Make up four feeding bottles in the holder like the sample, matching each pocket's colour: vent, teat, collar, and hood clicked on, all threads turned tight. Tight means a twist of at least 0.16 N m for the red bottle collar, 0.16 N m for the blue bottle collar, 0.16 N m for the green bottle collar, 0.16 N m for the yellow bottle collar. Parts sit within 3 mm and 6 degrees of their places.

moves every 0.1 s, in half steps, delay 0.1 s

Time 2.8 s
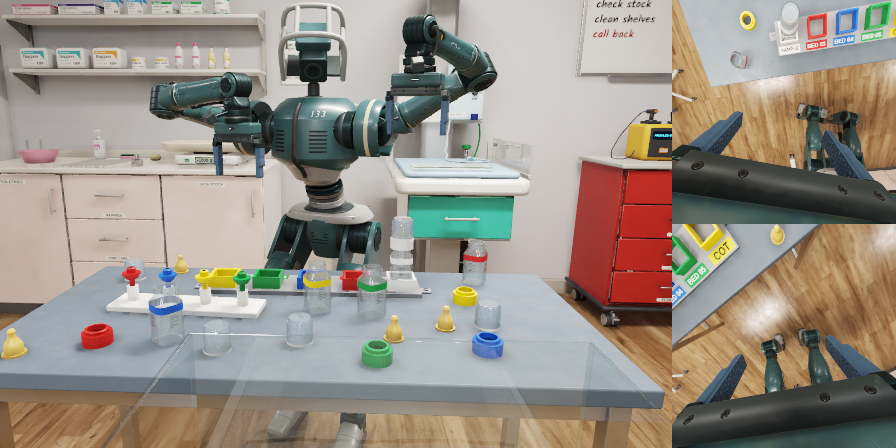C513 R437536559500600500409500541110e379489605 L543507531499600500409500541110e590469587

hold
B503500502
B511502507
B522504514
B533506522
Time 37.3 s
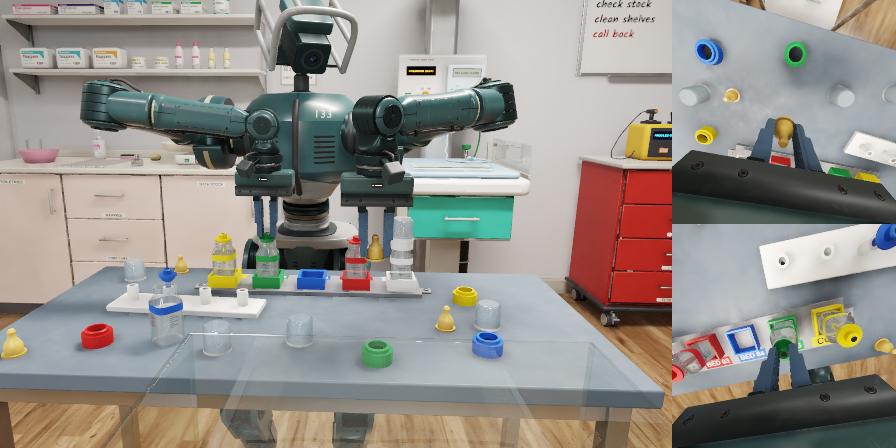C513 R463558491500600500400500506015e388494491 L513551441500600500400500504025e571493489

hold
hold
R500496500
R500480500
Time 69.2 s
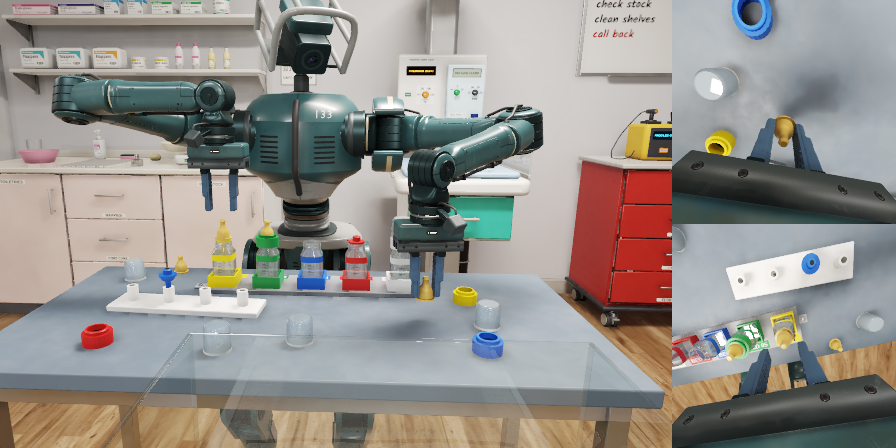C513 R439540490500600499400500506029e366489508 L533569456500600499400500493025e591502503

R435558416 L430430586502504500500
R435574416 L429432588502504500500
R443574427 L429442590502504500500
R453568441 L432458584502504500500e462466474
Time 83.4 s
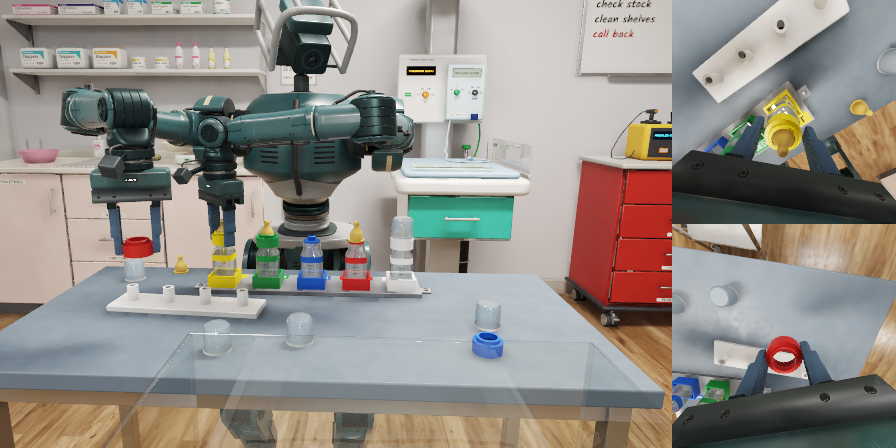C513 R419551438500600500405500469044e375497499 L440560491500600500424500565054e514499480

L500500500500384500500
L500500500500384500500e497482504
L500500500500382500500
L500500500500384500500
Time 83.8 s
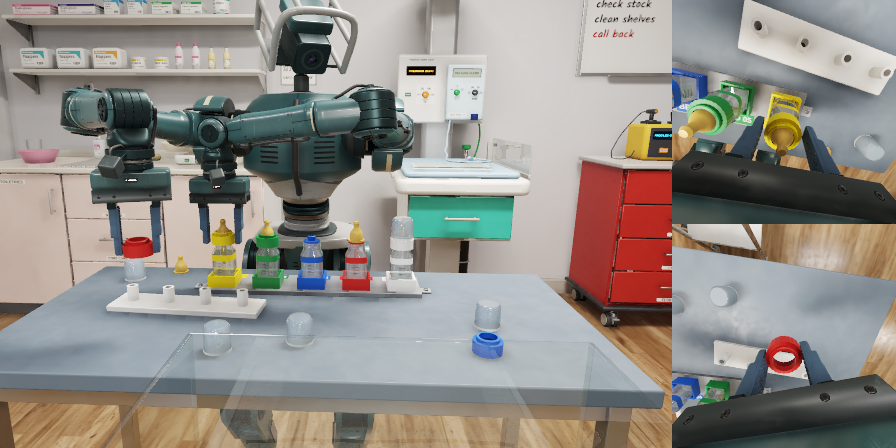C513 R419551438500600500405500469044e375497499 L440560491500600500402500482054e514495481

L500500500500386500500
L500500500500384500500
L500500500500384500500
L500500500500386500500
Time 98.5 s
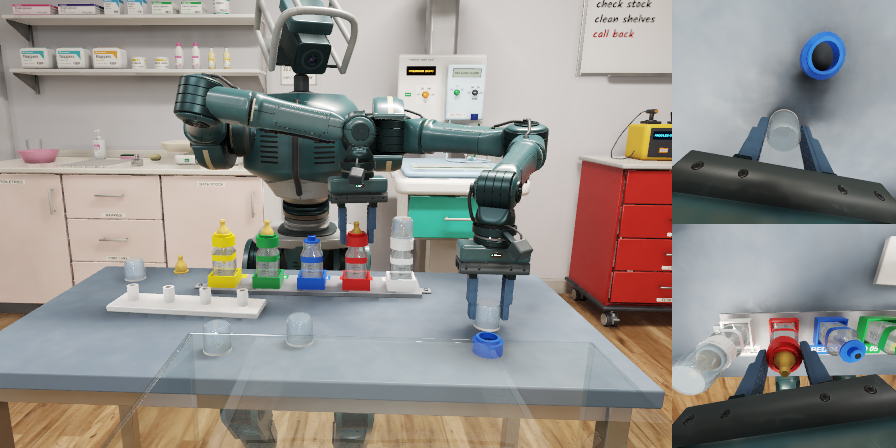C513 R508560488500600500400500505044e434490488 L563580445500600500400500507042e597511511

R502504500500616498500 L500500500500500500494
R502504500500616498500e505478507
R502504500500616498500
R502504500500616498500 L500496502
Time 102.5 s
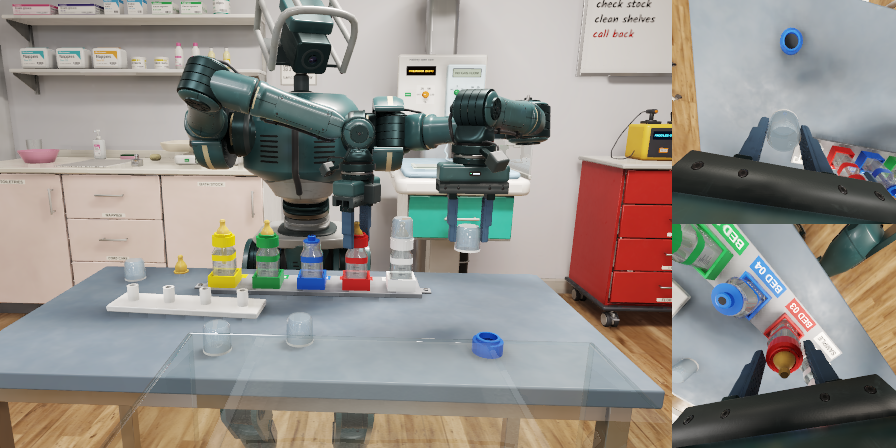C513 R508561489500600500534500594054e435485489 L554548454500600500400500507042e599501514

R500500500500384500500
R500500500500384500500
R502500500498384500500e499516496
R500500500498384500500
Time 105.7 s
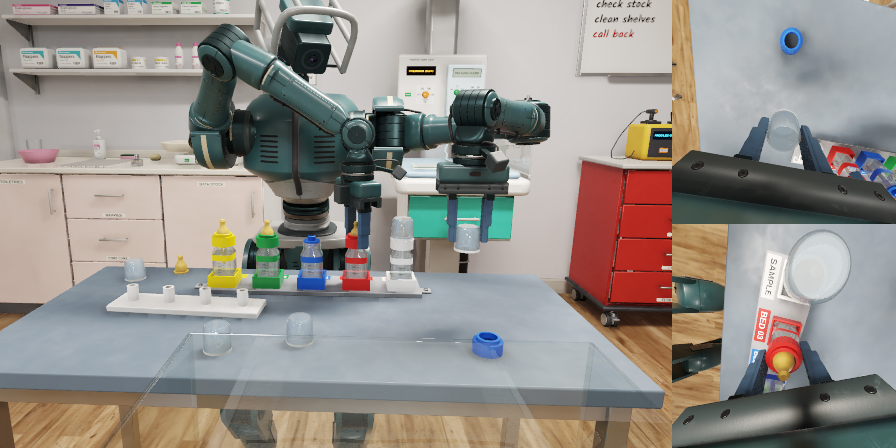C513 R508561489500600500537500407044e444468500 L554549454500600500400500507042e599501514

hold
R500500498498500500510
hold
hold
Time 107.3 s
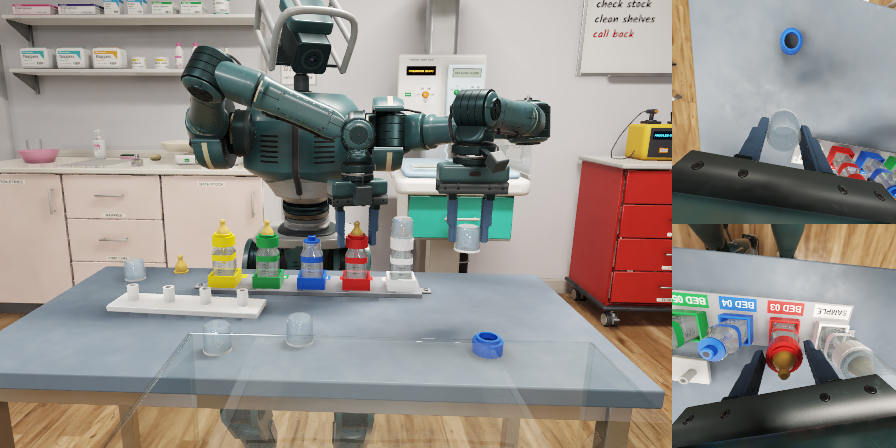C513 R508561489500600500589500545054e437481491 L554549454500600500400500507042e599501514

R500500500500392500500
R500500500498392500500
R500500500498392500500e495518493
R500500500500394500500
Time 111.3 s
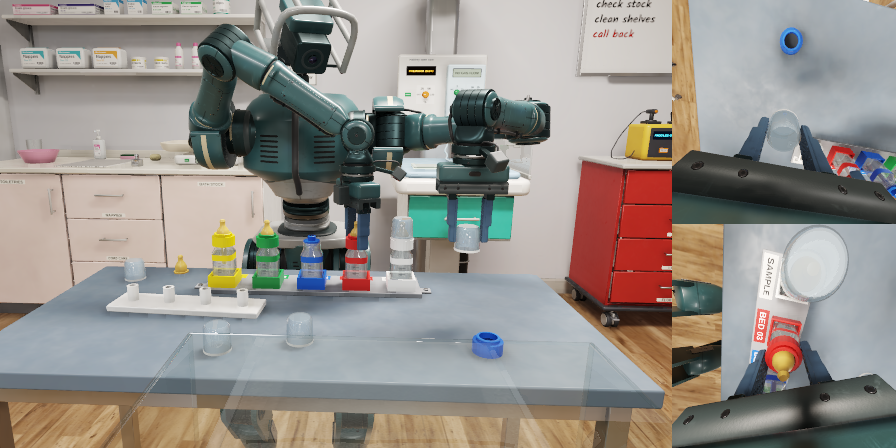C513 R508561489500600500538500407053e445468500 L554549454500600500400500507042e599501514

hold
R498496500
R500476500
R500448500500494500500
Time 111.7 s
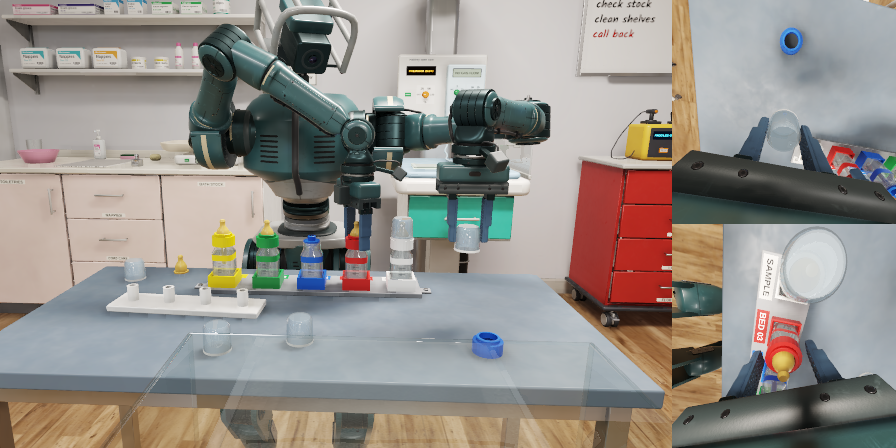C513 R508560489500600500537500407058e444467501 L554549454500600500400500507042e599501514

R497412495500462500500
R489394485500428500497
R460436453500412500500
R430494421500406500500 L495498503
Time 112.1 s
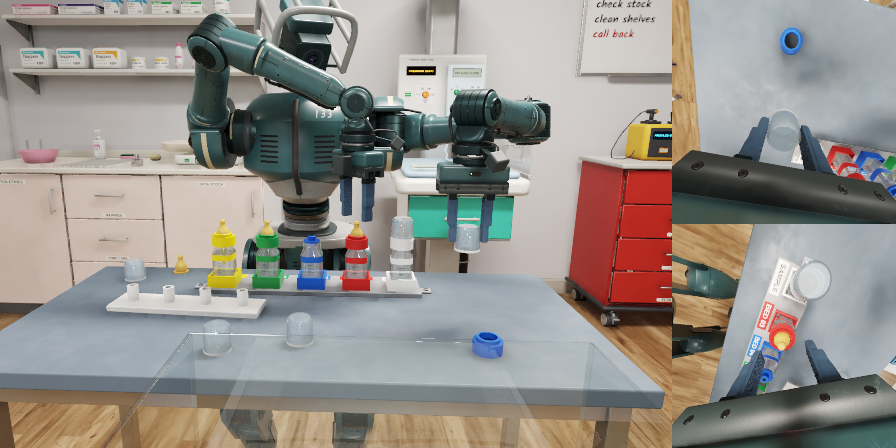C513 R506542486500600500568500427055e434464499 L554548454500600500400500507042e599501514

R417530406500406500500 L474492517
R415540403500408502500 L450482537
R419542406498408502500 L423472556
R417544406498408502500 L406466569
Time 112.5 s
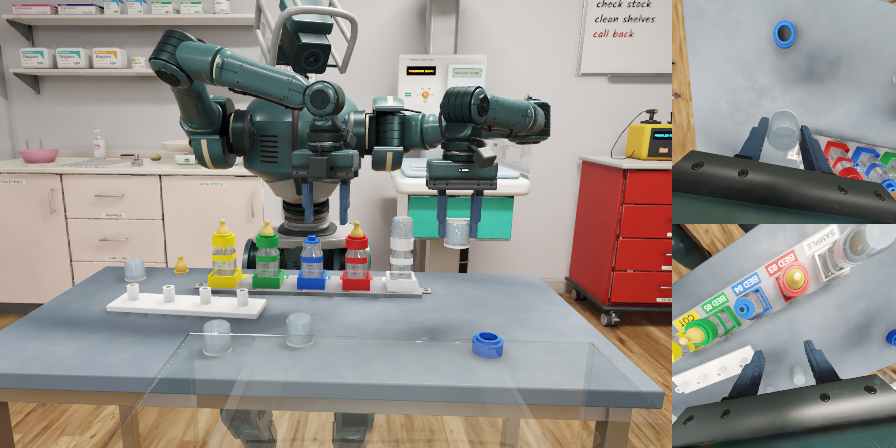C513 R488548466500600500599500488055e418477490 L546546460500600500400500507042e598499513

R417544406500408500500 L399464574
R417542406500406500500 L397464577
R417542404498406502500 L397464577e456464456
R419542406498408502500 L399472574e448460455
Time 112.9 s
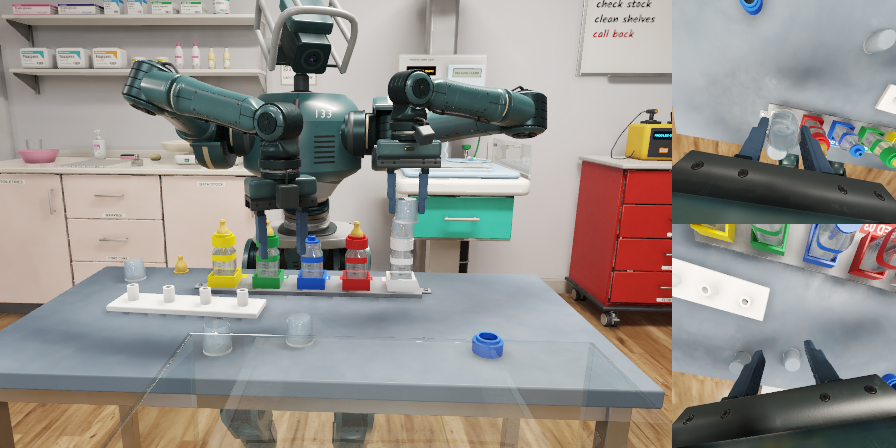C513 R470557445500600501584499554055e409490486 L524538476501600500400501507042e591493505

R424542411498408500500 L418512561
R432542421498408500500 L440552545
R456536444498426500500 L469564522
R478528469498446502500 L490554508
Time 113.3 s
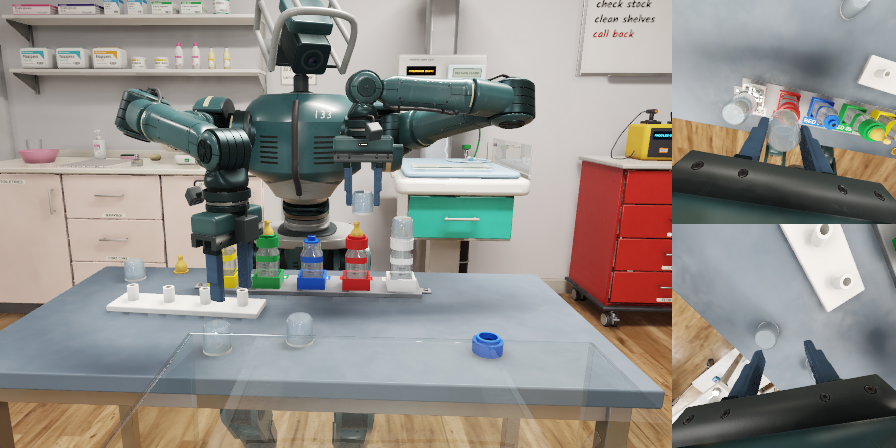C513 R454567427500600501533499594055e409501485 L509543487501600500400501507042e582493497

R493514486498470502500 L500530502
R499504496
hold
R500500500500500500500 L500500500
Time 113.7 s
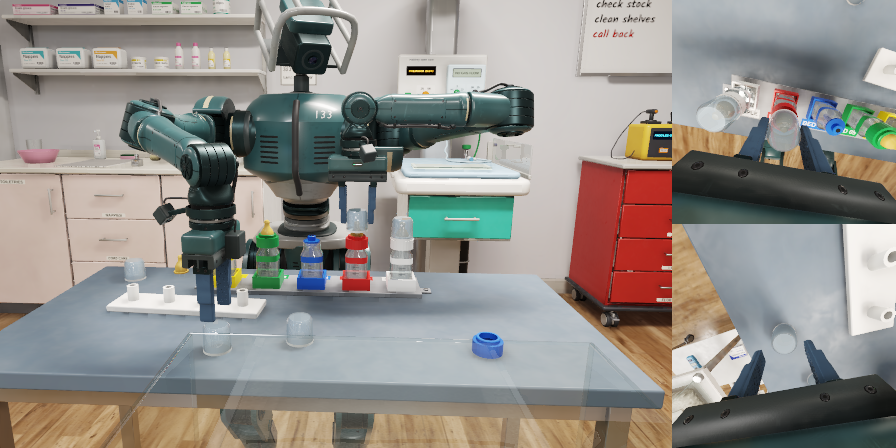C513 R452570424500600500515500599055e410503484 L508549488500600500400500507042e583495497

hold
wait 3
L500504500500500500490
L498508502
L498510502
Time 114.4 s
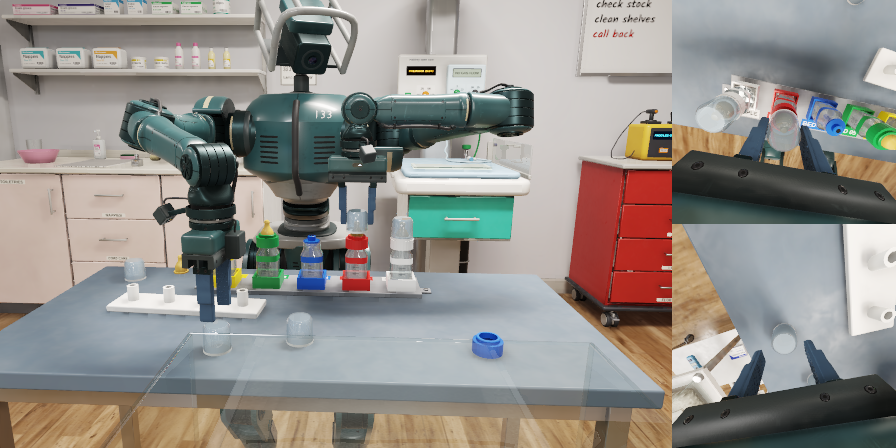C513 R453570424500600500515500599055e410503484 L508549488500600500400500507042e583496497

L500510500
L500510500
L500508500
L500506500
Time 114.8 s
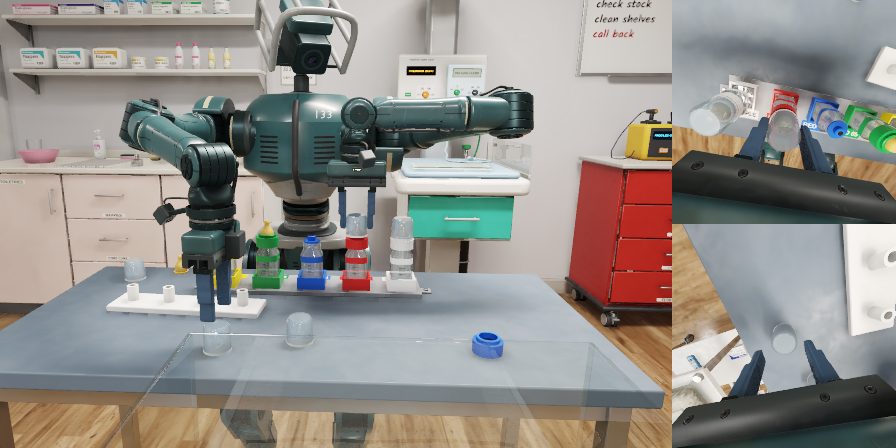C513 R453570424500600500515500599055e410503484 L508552488500600500400500507042e582497496

hold
hold
hold
L500510500
L500518500
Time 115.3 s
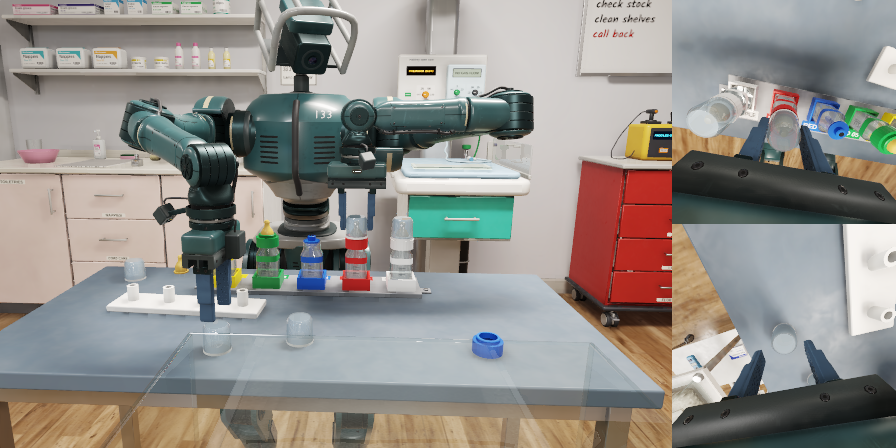C513 R453570424500600500515500599055e410503484 L508552488500600500400500507042e583497496

L500524500
L502530500
L502530500
hold
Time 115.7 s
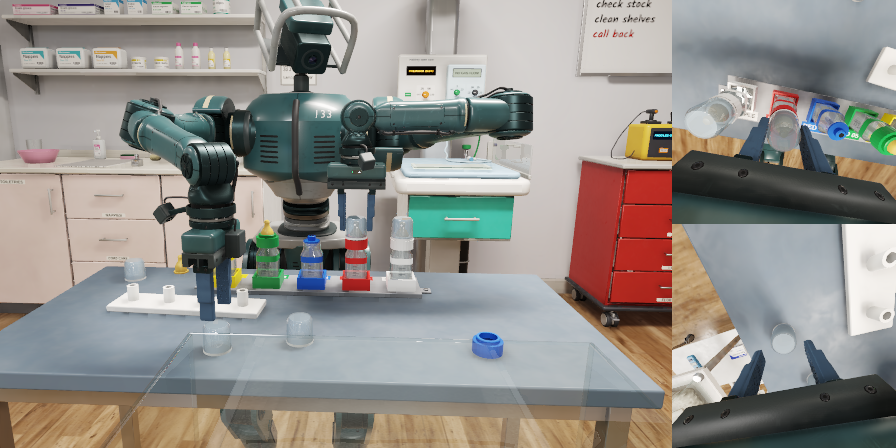C513 R453569425500600500515500599055e410503484 L508553488500600499400500507042e583497496

L502516500e500500500
L502502500
L500490500
L500478500
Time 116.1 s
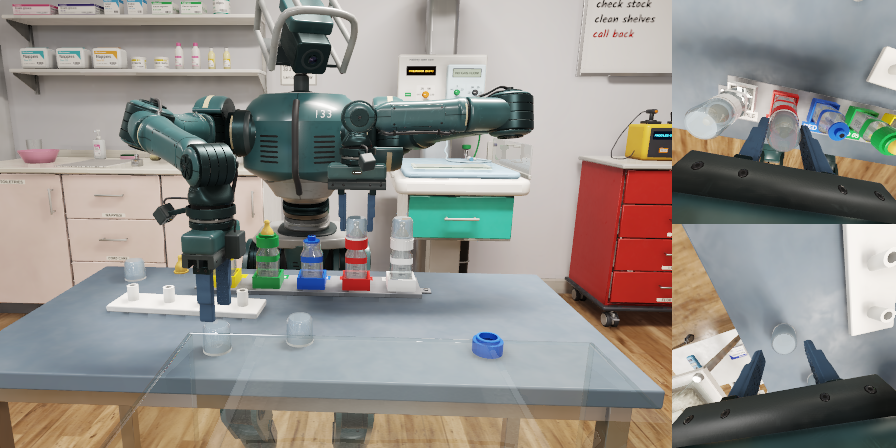C513 R453570424500600500515500599055e410503484 L508552488500600500400500507042e583496497

L500480500
hold
hold
hold
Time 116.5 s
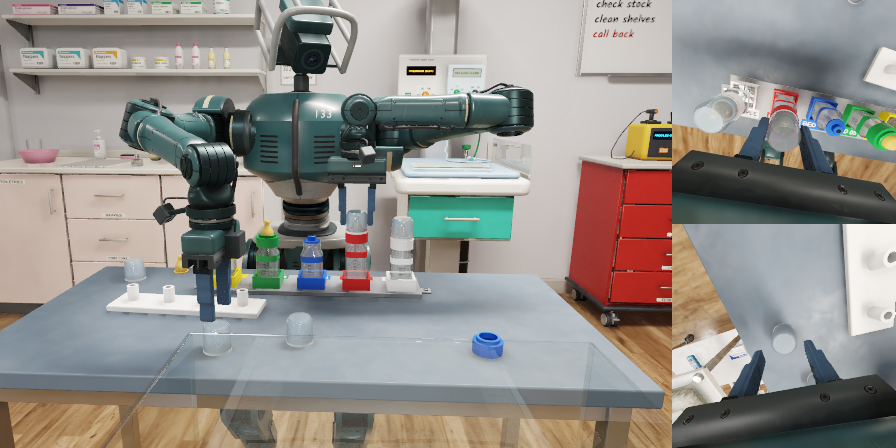C513 R453570424500600500515500599055e410503484 L508549488500600500400500507042e583495497

R500518502 L500508500
R498536502 L500516500
R498546500 L500516500
R500544500 L500512502500500500514
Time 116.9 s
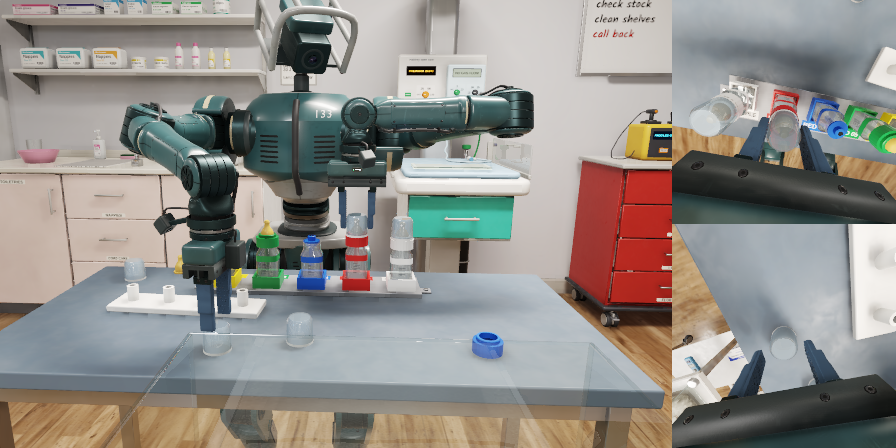C513 R452576424500600500515500599055e410506484 L508552487500600500400500507042e583496496

R502532500
R500516500500500500483 L500502500
R500508500
hold
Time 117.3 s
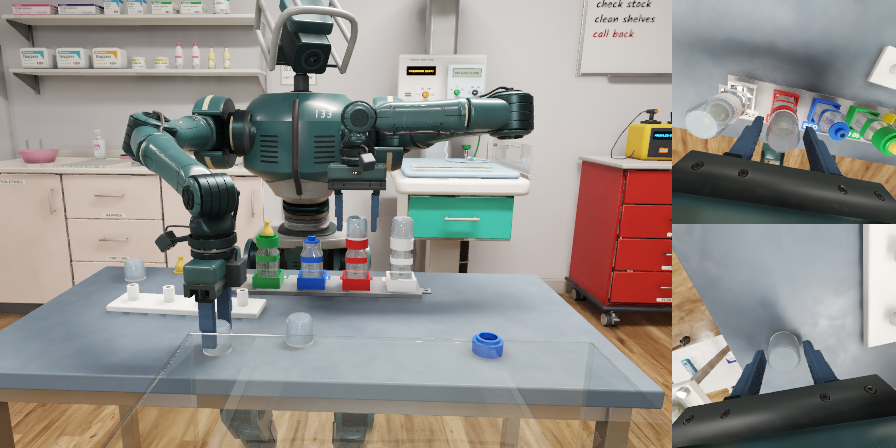C513 R452581424500600500515500599043e411509484 L508553488500600500400500507056e583497496

hold
R500496502500496500500
R497482514500476500494
R493462533500454500500 L500494500
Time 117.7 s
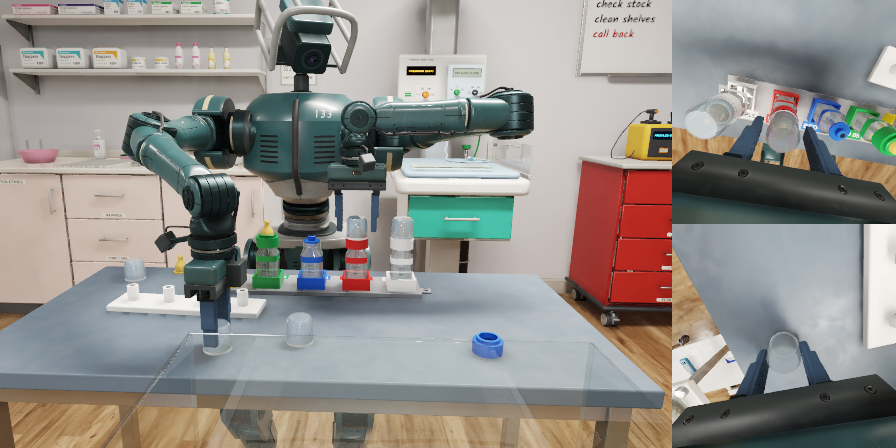C513 R452579426500600500507500600042e409507484 L508553488500600500400500507056e583497496

R489446563500444500500e433444517 L500466500
R484434589500444500500e419434526 L499436496
R481428602502444500500 L490428478
R480426608502442500500 L477438452
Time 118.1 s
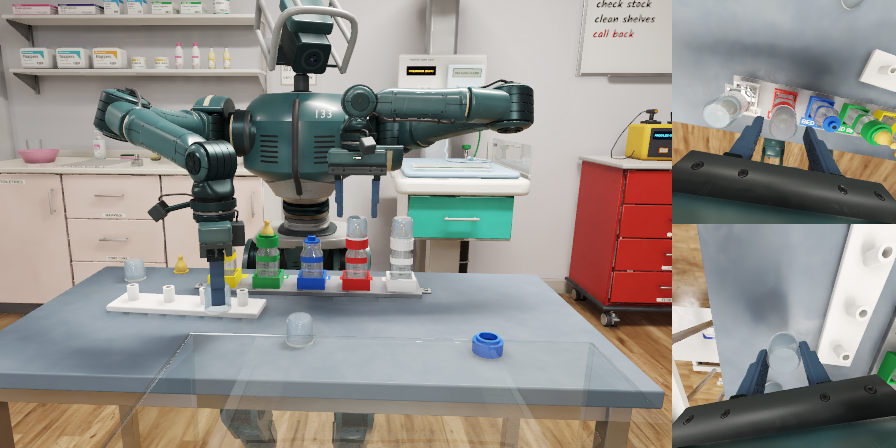C513 R449565443500600499465501594042e392495490 L507541486500600500400500507056e581492497

R482428611502442500500 L464486425e457488471
R482428611502442500500 L458536406
R482426611502442500500 L454562395
R480426610504442501500 L452566392
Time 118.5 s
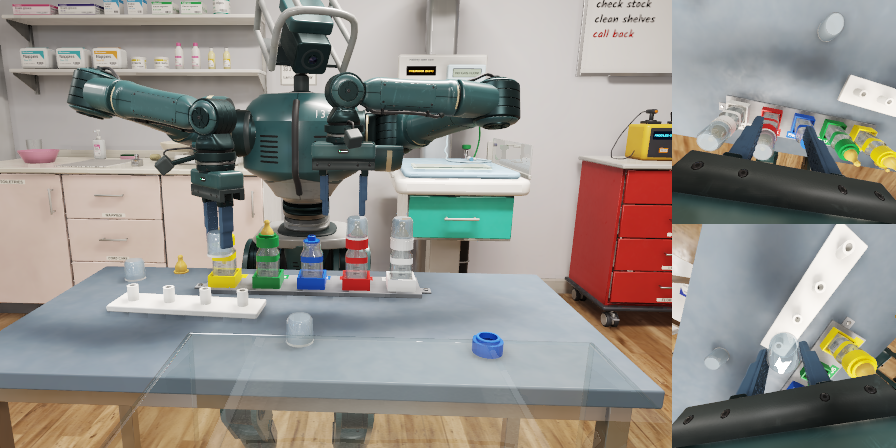C513 R445549467500600499428501570042e378486500 L499545466500600501400500507056e570493489

R480428610504442501500 L452566392
R482436609502442500500e460472547 L452568392
R487488583502442500500 L452568392
R491546553502444502500 L454566397
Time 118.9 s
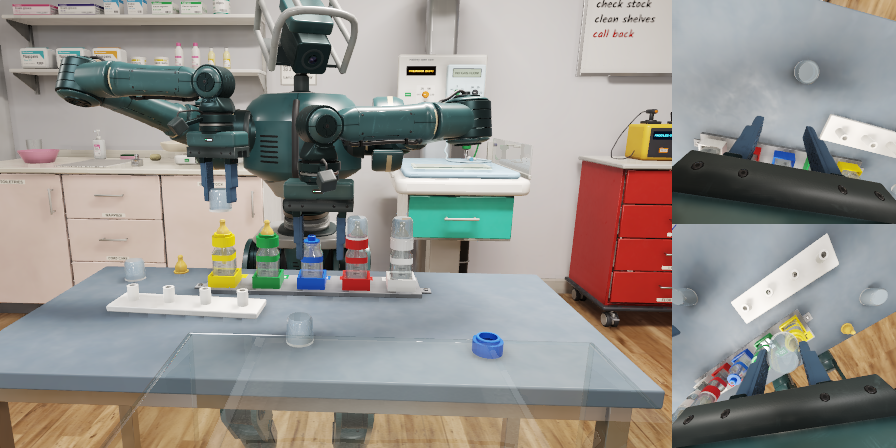C513 R441539488500600499405501532042e369482509 L488558443500600501400500507056e553501480

R495562525502454500500 L465562420
R498546508502466500500 L478554449
R502524502500480500500 L491530476
L497512493
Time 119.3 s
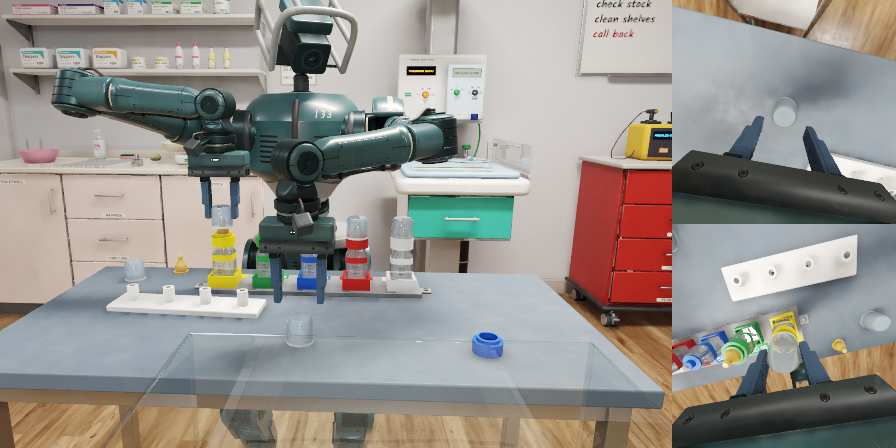C513 R441549492500600500400500506042e368488507 L483569431500600501400500507056e541508478

hold
L500502500
R500500500500500500490
R500504500
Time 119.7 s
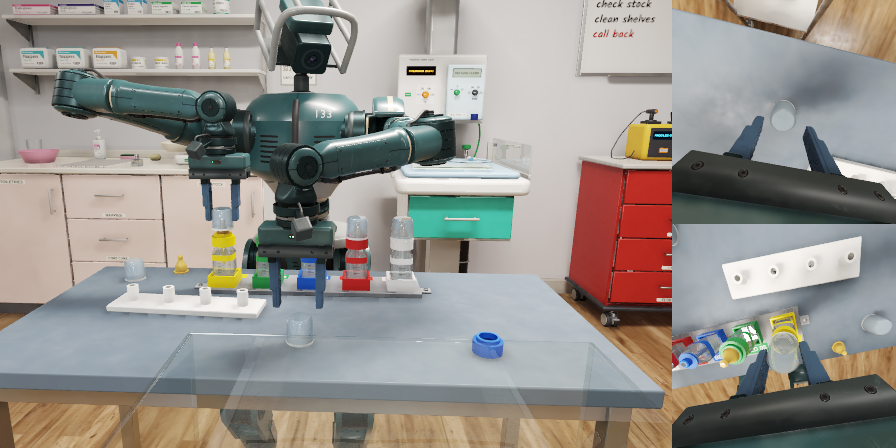C513 R441549492500600500400500505042e367488507 L483569431500600500400500507056e541508478

R498508502
R498510502
R500510502
R502510502
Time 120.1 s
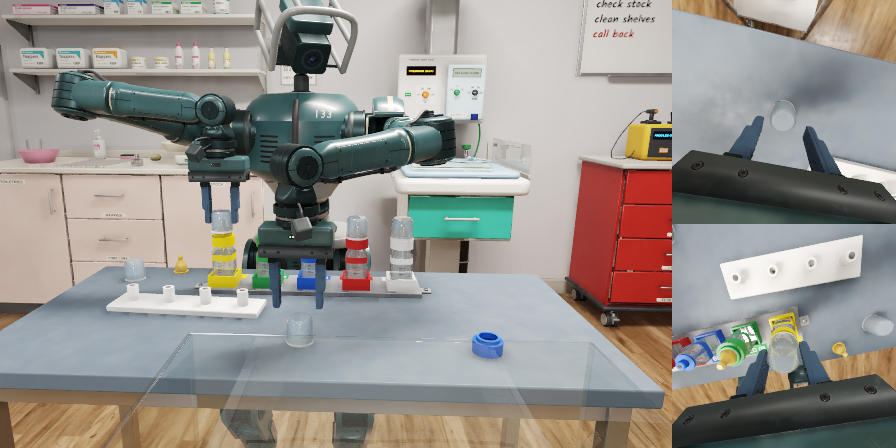C513 R440551492500600500400500505042e367489507 L483569431500600500400500507056e541508478

R502508500
R500506500
hold
R500502500
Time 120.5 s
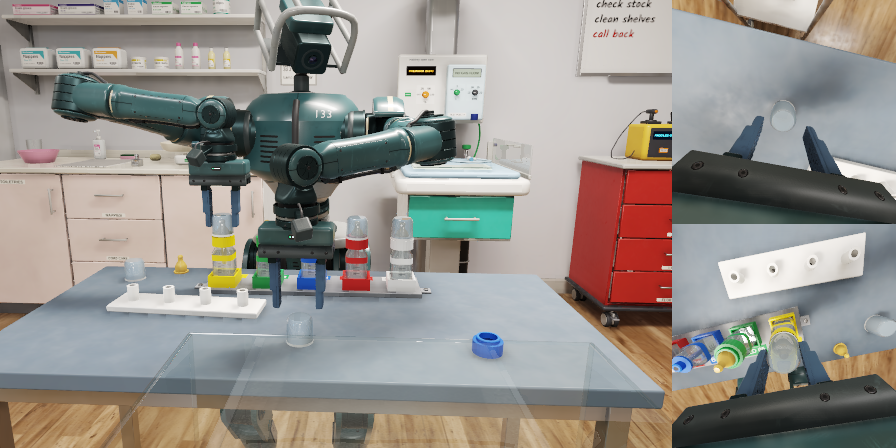C513 R440552492500600500400500505042e367490507 L483569431500600500400500507056e541508478

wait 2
R500510500
R500518500
R500524500
R500530500e503506496
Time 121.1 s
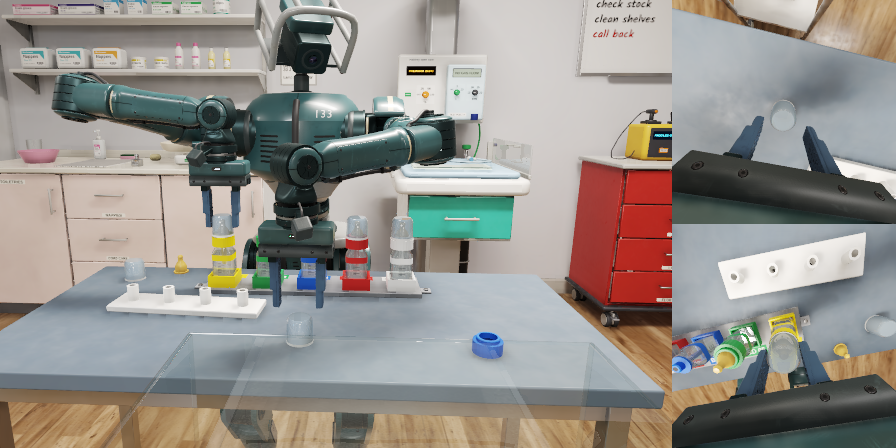C513 R440553492500600499400500505042e367490506 L483569431500600500400500507056e541508478

R500530500
R500528500
R500516500
R500502500
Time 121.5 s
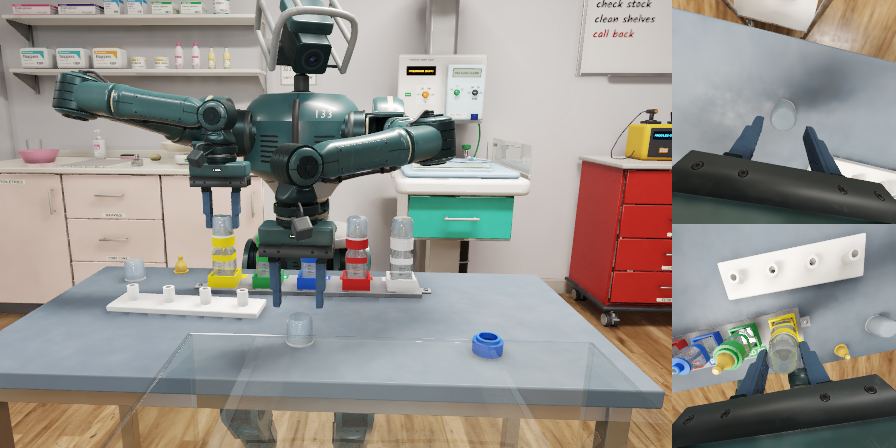C513 R440553492500600499400500506042e368489507 L483569431500600500400500507056e541508478

R500488500
R500478500
R500480502
hold
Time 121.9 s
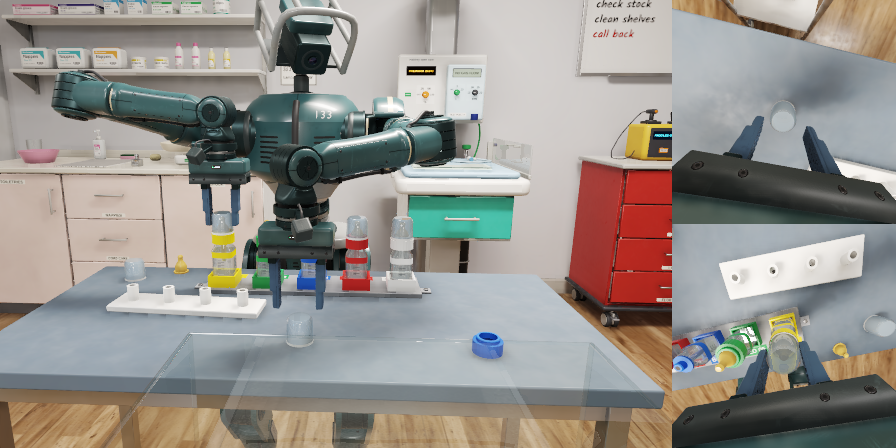C513 R440550492500600499400500505042e367488507 L483569431500600500400500507056e541508478

hold
hold
hold
R500510500 L502518500
R500518500 L502536498
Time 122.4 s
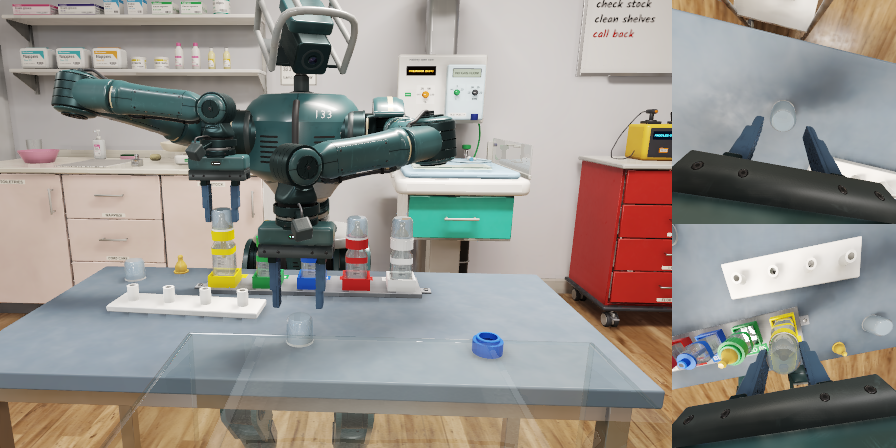C513 R440550492500600499400500505042e367488507 L483569431500600500400500507056e541509478

R500518502 L502546498
R500512502502502500514 L500544500
L500532500
R500502500 L500518500500500500482
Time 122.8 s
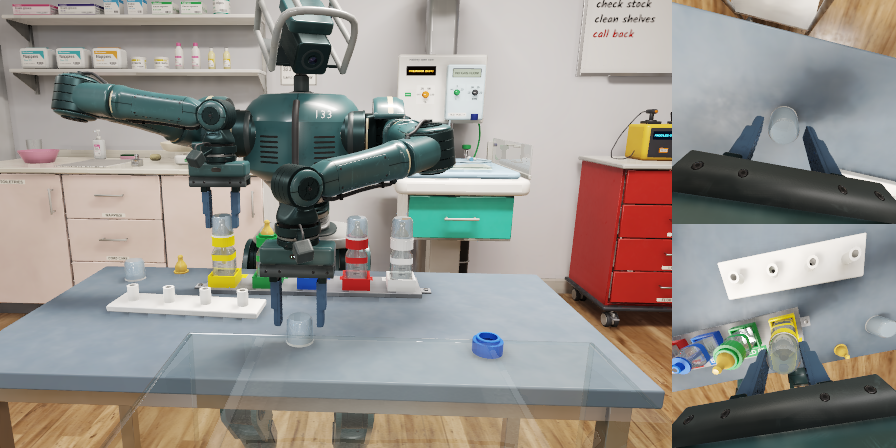C513 R440553492500600500400500506048e367490507 L484579431500600500400500507056e541513478

L500506500
hold
hold
hold
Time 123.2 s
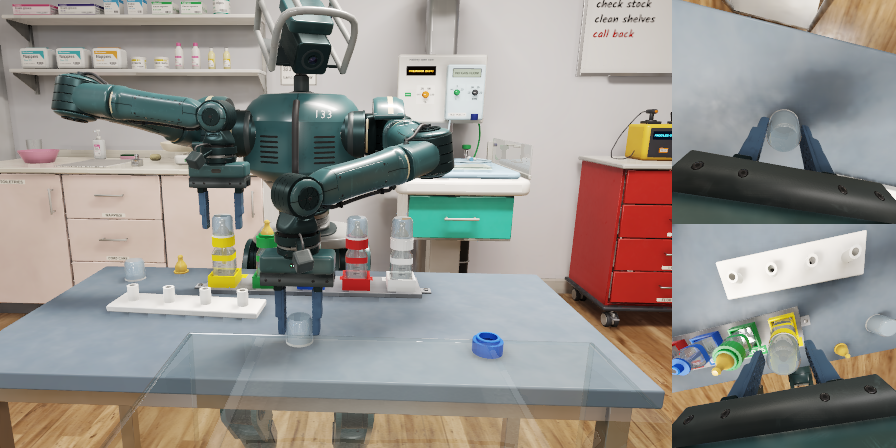C513 R440553492500600500400500506056e367490506 L483580431500600500400500507042e540514478

hold
R500496500 L500500500500500500494
R500472500
R498444500
R481416502e483464531
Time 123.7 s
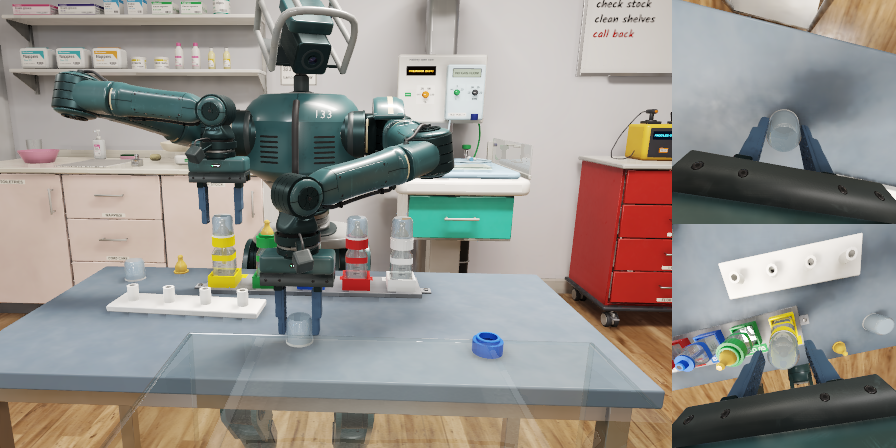C513 R440547492500600500400500506056e367487508 L483580431500600500400500507042e540514478

R456398505500500500540e467464552 L500498502
R423410509500500500540e447488571 L495486513
R396432512500498500540e434512587 L490468529
R385446513500500500540e437524591 L481446555e522460502
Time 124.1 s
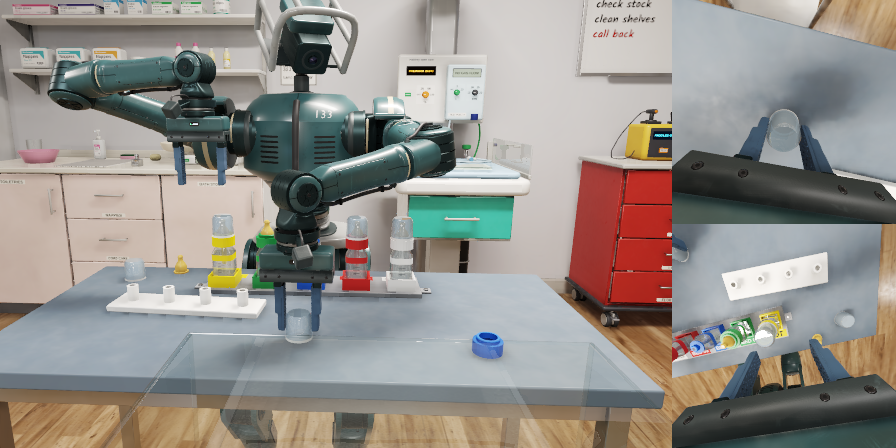C513 R425528494500600500400500506078e356484523 L483577434500600500400500507042e542512478

R391452513500500500532 L472430580
R418474510 L469422594
R448496506502500502500 L468420600
R473504501 L468420600
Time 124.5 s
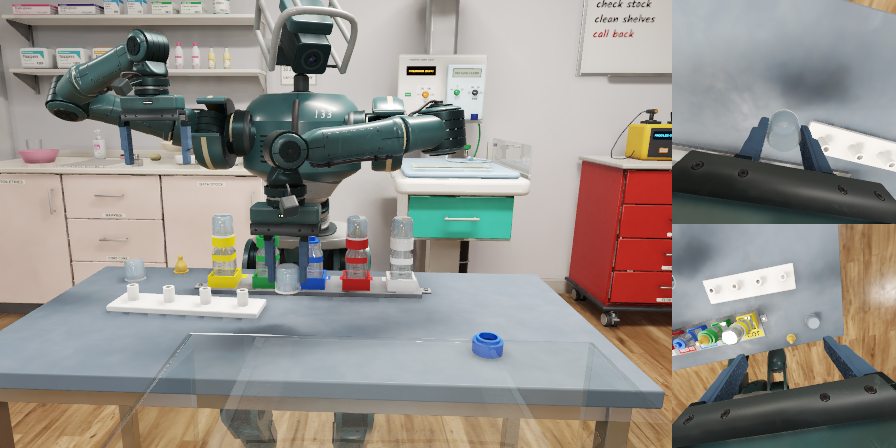C513 R407522496501600500400501506110e348490536 L476561453500600499400500507042e546501479

L465420601
L465420601
L465422601
L464430605e470450508
